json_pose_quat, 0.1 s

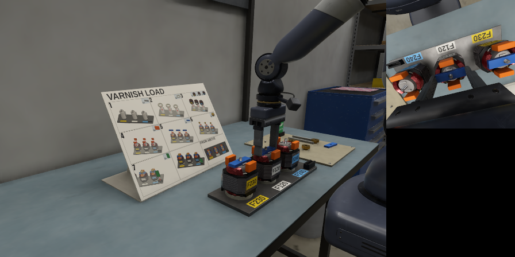R 365 59 97, 0 0 -100, 0 100 0, 69. Base. Camera 8 691 331, 70 -67 -25, -70 -72 0
{"arm": {"position": [0.365, 0.059, 0.097], "rotation": [0.002, 0.000, -1.000, -0.001], "gripper": 0.069}, "base": [0.000, 0.000, 0.000]}

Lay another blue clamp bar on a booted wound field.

{"arm": {"gripper": 0.080}}
